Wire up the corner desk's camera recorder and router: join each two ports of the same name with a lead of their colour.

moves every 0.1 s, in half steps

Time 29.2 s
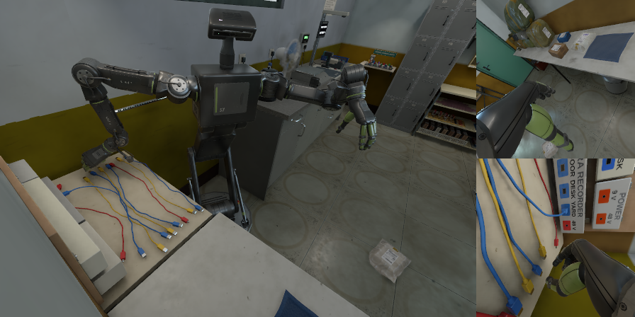C537 R338680449438573529457500410013t516527624i515567625m506543574r490540566l479539560e368568456 L611596416499600500462500592096t515512623i521394624m504394625r487393622l472396602e623589499

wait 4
R502498499
hold
hold
hold
R499510502501496502500e501516481
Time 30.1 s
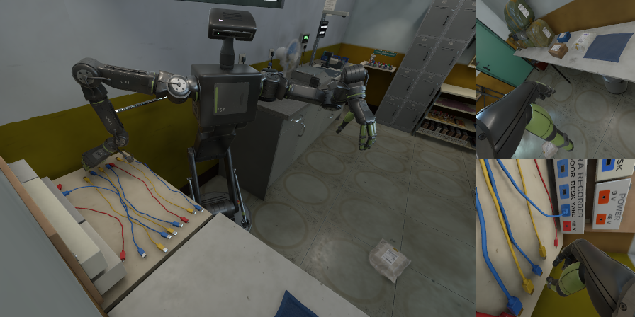C537 R338680449438573529457500410013t516527624i515567625m506543574r490540566l479539560e368568456 L611596416499600500462500592096t515512623i521394624m504394625r487393622l472396602e623589499

R499522502501490502500e504532462
R499528502500488500500e505538459
R499530504500490500500e507540459
R499524504500494500500
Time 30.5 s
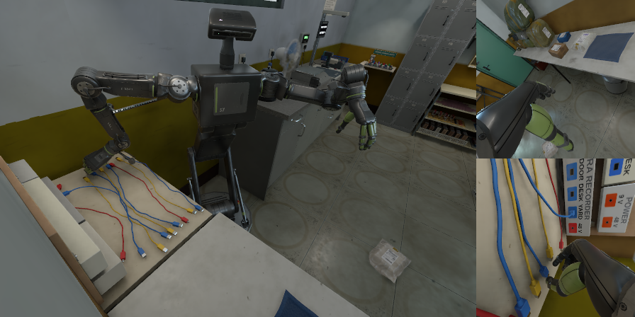C537 R338686450436573524464500407013t516527624i515567625m506543574r490540566l479539560e369576447 L611596416499600500462500592096t515512623i521394624m504394625r487393622l472396602e623589499

R501518502
R500514500
R500512500
R500506500
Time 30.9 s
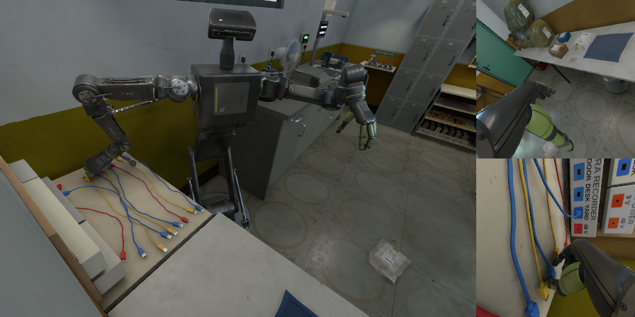C537 R338690449436573524465500406013t515527624i515567625m506543574r490540566l479539560e369581444 L611596416499600500462500592096t515512623i521394624m504394625r487393622l472396602e623589499

Rt500500501
Rt500502500i500497499
Rt501507498i501492498m500500498r500500498l500501498
R501502502t501509498i501490498m501500497r500500497l501500497
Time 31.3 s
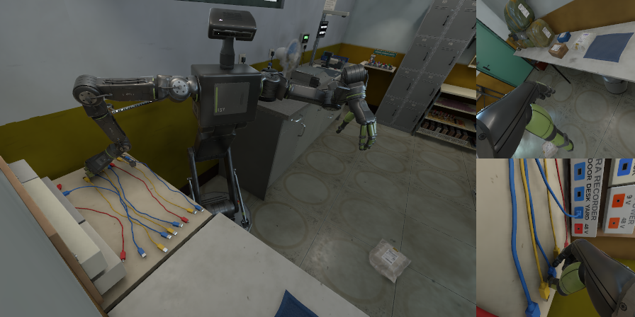C537 R338691449436573524465500406007t515531623i516563624m506543572r490540565l479539558e369581444 L611596416499600500462500592096t515512623i521394624m504394625r487393622l472396602e623589499

R501504502i501493499m501500497r500500497l501500497
R501506502t501503500m500500497r500500497l501501497
Rt501495501i500504501m500500497r500500497l500500498
R501506502m500501498r500501498l500501499
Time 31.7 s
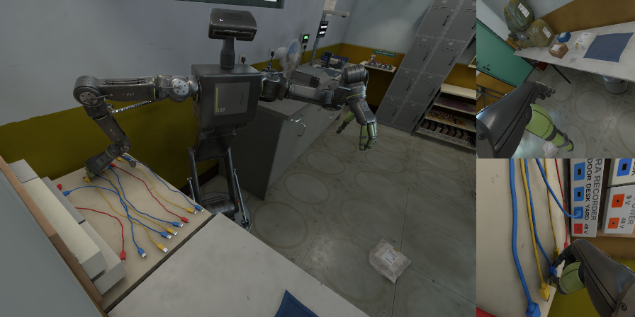C537 R338691449435573523465499406005t514532623i516561624m507543568r490540561l479540555e369582444 L612596416499600500462499592096t515512623i521394624m504394625r487393622l472396602e623589499

Rm500500501r500501501l500500501
Rt501497501m500500503r500500503l500500502
Rt501501500i500499500m500500504l500499503
R499502498t502512497i502489497m500500501r500500501l500500501
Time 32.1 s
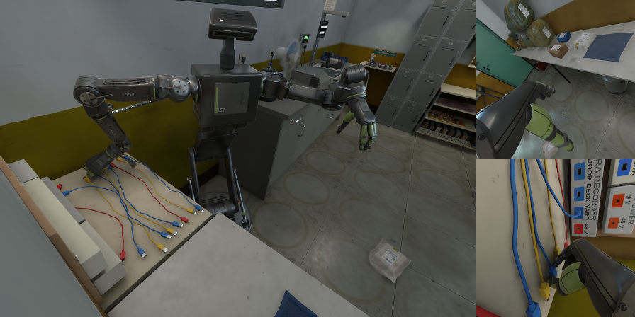C537 R338691450435573524465500406007t514531624i515562624m507543571r490540564l479539558e370582444 L611596416499600500462499592096t515512623i521394624m504394625r487393622l472396602e623589499

R497498497t504524492i504478492m500501498r500501498l500501498e503496495 Le500502500
R498498499500502500500t505530487i506471486m500500497r500500497
Rt504528487m500500497r500500497l501501498
R502498499500500500500t503522491i504478490m500500497r500500497l501501498
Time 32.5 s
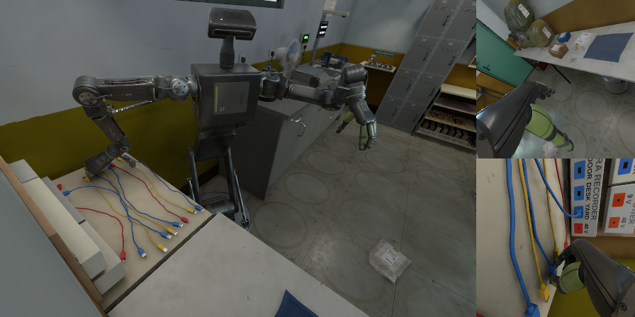C537 R338691449436573524464500407001t515535623i516559624m507544568r490541561l479541555e370581443 L611596416499600500462500592096t515512623i521394624m504394625r487393622l472396602e623590498

R502494501m500500497l500501498
R501480502500498500500t502515495i503484494m500500497r500501497l500500498
R501462504500494500500t501511496i502489496m500500497l500500498
R507454509500482500500r499501498
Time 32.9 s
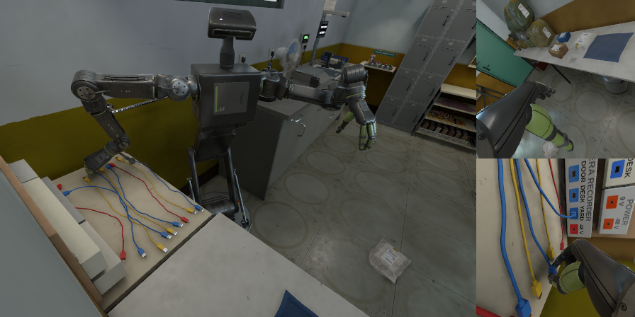C537 R338685450435573522468500405002t515534623i516559624m507544564r490542557l479541552e369577445 L611596416499600500462499592096t515512623i521394624m504394625r487393622l472396602e623590498

R510454514500470500500i502488496m500501498r499501498l500501498
R512454513500466500500t502513496i502486495e503472503
R511456509500466500500t502517495i503483494r500501499e505476496
R514464498500464500500t503520493i504480492e507484488
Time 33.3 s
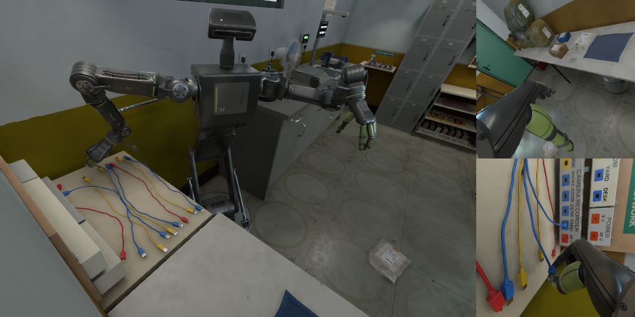C537 R340676451432573505493500400003t515534623i517559624m507545563r490543556l478542551e370570446 L611596416499600500462500592096t515512623i521394624m504394625r487393622l472396602e623590498

R518474484500464500500t503523491i504477490e506490490
R522486469500464500500t503521491i502478490e502488499
R522494454498464501500t503513495i499486494m500501499r500501499
R523500448500464500500t503511497i499488496
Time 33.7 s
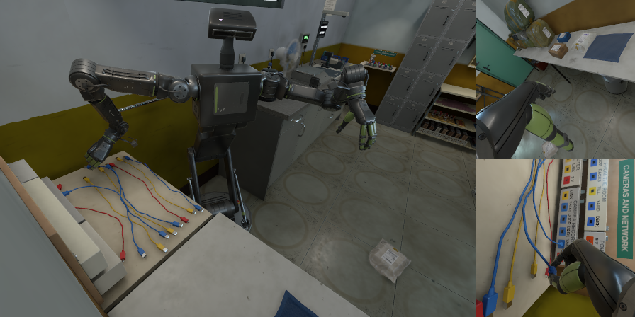C537 R345674443433573486521500402003t514534623i517559624m507545562r490543555l478542551e371568445 L611596416499600500462500592096t515512623i521394624m504394625r487393622l472396602e623590498

R525502447500464500500t504511497
R524502445500464500500t503514495i501487495
R524502445500464500500t503518493i503484493m499499501
R524502445500464500500t502514495i502487495
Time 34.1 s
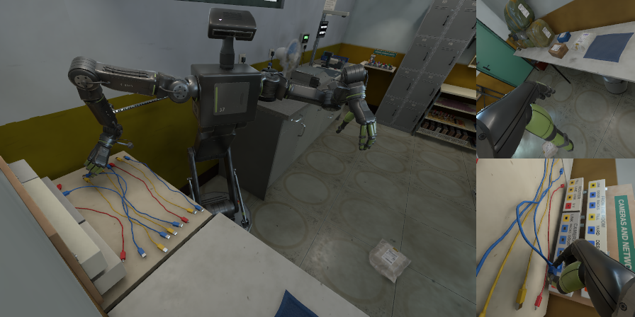C537 R351675430439573468547501412003t515534623i516559624m506545562r490543555l478542551e371566445 L611596416499600500462500592096t515512623i521394624m504394625r487393622l472396602e623590498

R524502445500464500500t503517494i503484494
R524502445500464500500t503520492i504480492
R522504444499464498500t503524490i504477489r500500501
R507510444499466498500t504527488i504474487
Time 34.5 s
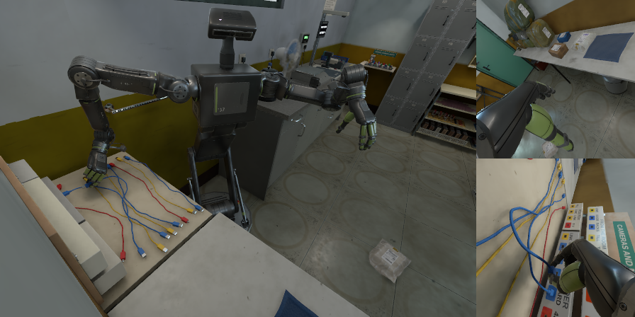C537 R356676417450573453569500428002t514535623i520559625m506545563r490543556l478542551e371565445 L611596416499600500462500592096t515512623i521394624m504394625r487393622l472396602e623590498

R493516444500470500500t505529487i502471485
R483518455500478500500t507526489i503474487
R481514468500486500500t506519493i503482493m500501499r500500499
R487508485t505512496i502490496
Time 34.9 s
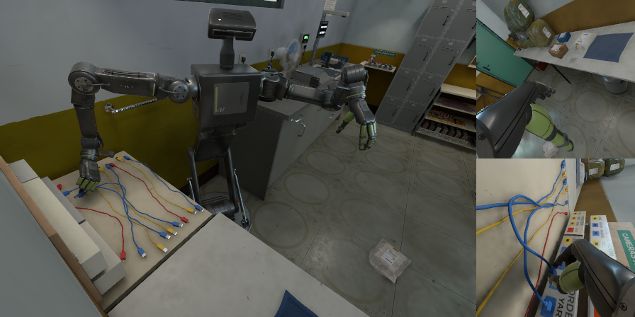C537 R352680407458573446579501439003t515534623i516559624m506545562r490543556l478542551e371570443 L611596416499600500462499592096t515512623i521394624m504394625r487393622l472396602e623590498

R497500497500498500500
Rt502512496
Rm500500501
hold
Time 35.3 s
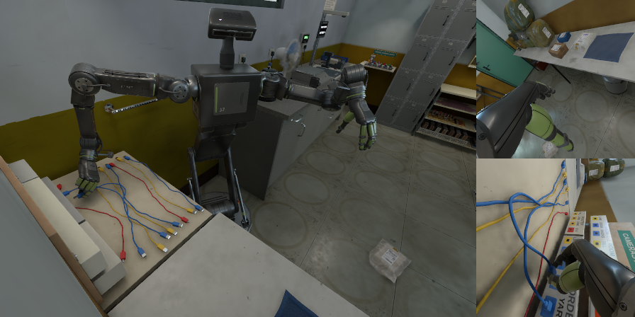C537 R352680407458573446579501439003t516534623i516559624m506546562r490543555l478542550e371570443 L611596416499600500462499592096t515512623i521394624m504394625r487393622l472396602e623590498

hold
R492498492498498501500
R485498483497496503500
R485498483
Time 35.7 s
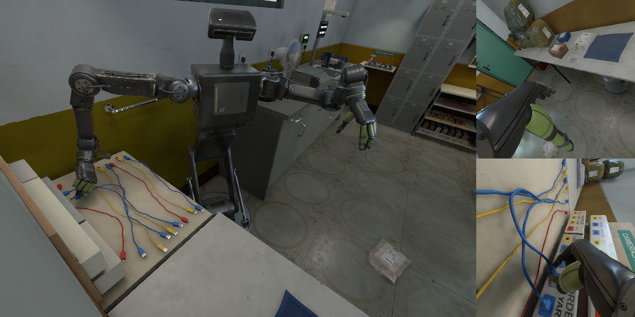C537 R350680405458572444581501441003t516534623i516559624m506546563r490543555l478542550e371571443 L611596416499600500462499592096t515512623i521394624m504394625r487393622l472396602e623590498

R488498487
R493496490
R496496493
R496496495
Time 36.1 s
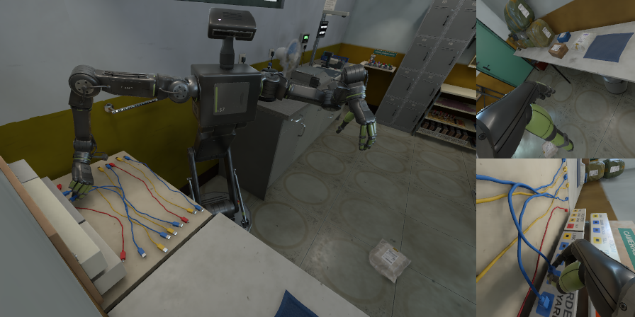C537 R348680402458572444580501441003t516534623i516559624m506546563r490543555l478542550e371572443 L611596416499600500462499592096t515512623i521394624m504394625r487393622l472396602e623590498

R497498497
R496498495t500512496i501488496
R496498495
Rt500513495i502486495r499500500
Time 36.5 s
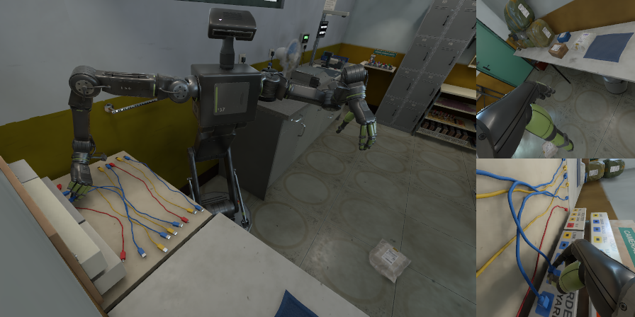C537 R348680401458572444581501441003t516534623i516559624m506546563r490543555l478542550e371572443 L611596416499600500462500592096t515512623i521394624m504394625r487393622l472396602e623590498

R498496499t501517494i503483493
Rt501520493i504480492
R498498499t501523491i504477490
Rt502526489i504474488
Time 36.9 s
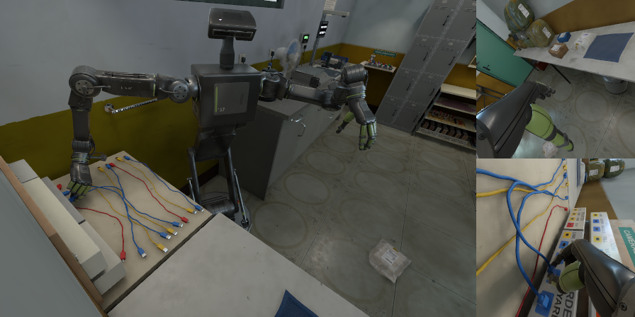C537 R347680401458572444580501441003t516534623i519559624m506546563r489543555l478542550e371572443 L611596416499600500462500592096t515512623i521394624m504394625r487393622l472396602e623590498

Rt502529486i503472485
Rt502530486i503471485
R498498499498498501500t503532485i505470484
R495498497499496502500
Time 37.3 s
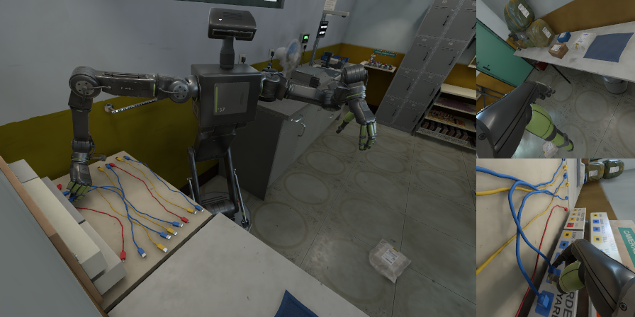C537 R347680401459572444581501441002t515535623i517559624m506546563r489543555l478542550e371573442 L611596416499600500462499592096t515512623i521394624m504394625r487393622l472396602e623590498

R493498496502492506500
R492498494507488510500
R490496493508486512500
R487496489508486514500
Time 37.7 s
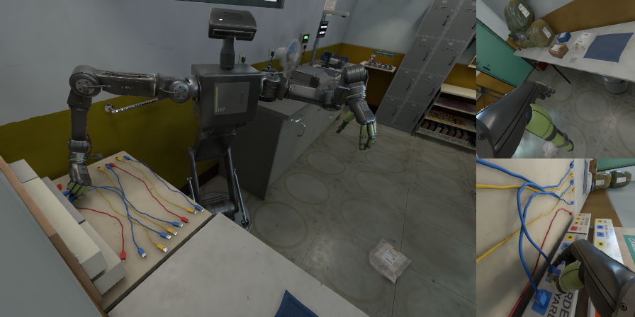C537 R347680401459571443586509449002t517535623i517559624m506546563r489543555l478542550e371572442 L611596416499600500462500592096t515512623i521394624m504394625r487393622l472396602e623590498

R481498485511484516500
R479498483511482516500
R480498487507488510500
R480498487t498529486i506468484
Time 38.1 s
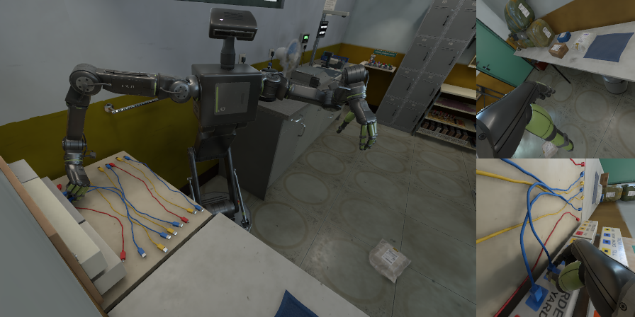C537 R345680399460572443590518459001t520537623i516560625m506546563r489543555l478542550e371570442 L612596416499600500462500592096t515512623i521394624m504394625r487393622l472396602e623590498

R482500486
R486502485499502502500t499529485
R489502489492512494500
R492500492486522485500
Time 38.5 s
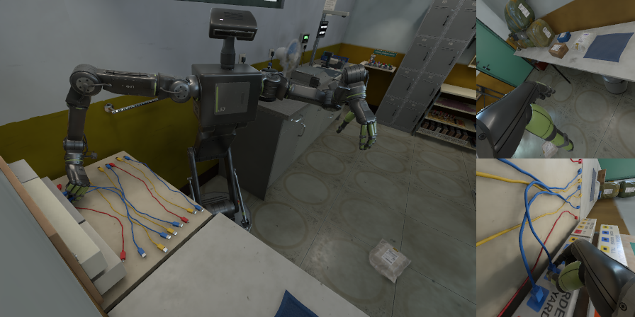C537 R345680399460572443588513454001t520537623i516561625m506546563r489543555l478542550e371571442 L612596416499600500462500592096t515512623i521394624m504394625r487393622l472396602e623590498

R495500495485526483500
R495500497485524483500
R495498497489516489500
R495498495
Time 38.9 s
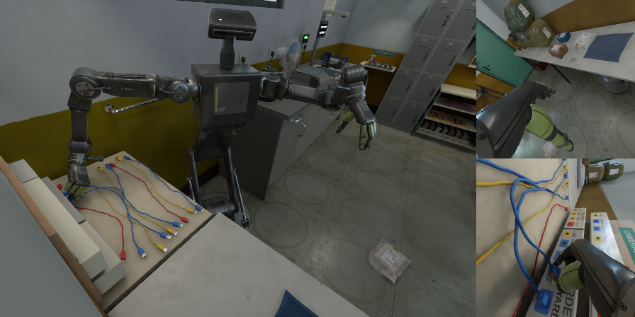C537 R346680400459572443582500442001t516537623i516560625m506546563r489543555l478542550e371574442 L611596416499600500462500592096t515512623i521394624m504394625r487393622l472396602e623590498

Rt505530485
hold
Rt504523490i505475489
R495498497t501508497i501491497
R498498501t500499500i500501500
Rt500497500i500503500
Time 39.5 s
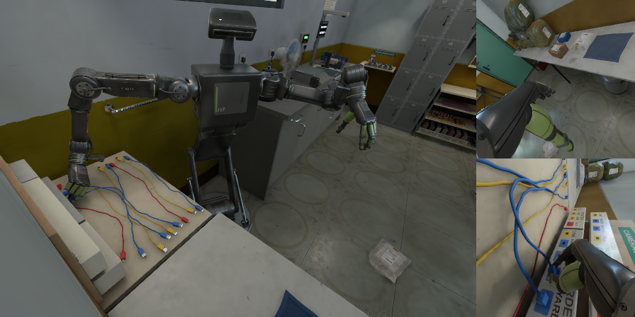C537 R346680400459571443581500442004t516535623i516561625m506546563r489543555l478542550e371574442 L611596416499600500462500592096t515512623i521394624m504394625r487393622l472396602e623590498

R499496502t500497500i500504500
R510488514
R523480531
R533470551500506500500t499496500m500498504r500498504l500498504
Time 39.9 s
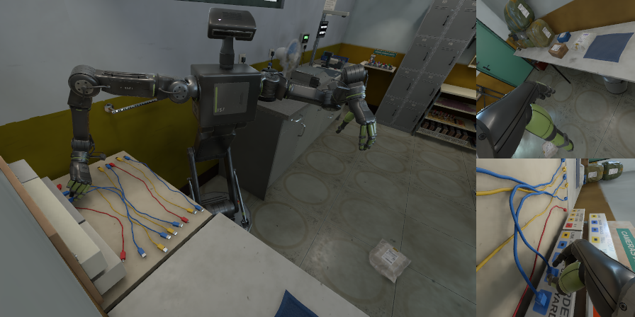C537 R348678403459571443581500442008t516532623i516565625m506546563r489543555l478542550e371571443 L611596416499600500462499592096t515512623i521394624m504394625r487393622l472396602e623590498

R538464562500512500500t499496501m500497505r500499504l500499503
R527474561500520500500i500501500m500499505r500498507l501498505
R513488553499530498500t499498501m500500503r500499504l501499502e499484513
R503498547499536498500m500500502r500500504l500500502
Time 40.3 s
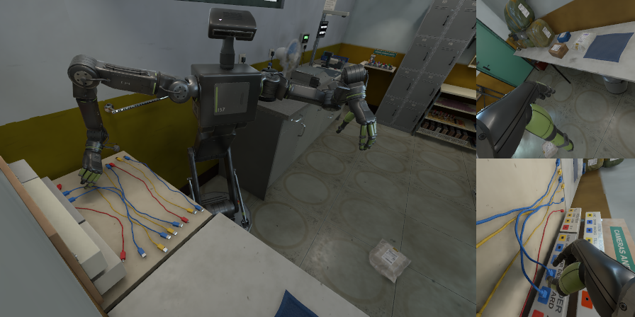C537 R353673416451571450571500430012t515528624i516566625m506543568r490541562l478540556e372564445 L611596416499600500462499592096t515512623i521394624m504394625r487393622l472396602e623590498

R500500546500536500500m500500502r500500502l500500502
R500500546500536500500m500500502r500500502
R500498544500536500500m500500502r500500502
R500498544500534500500m500500502r500500502l501500502
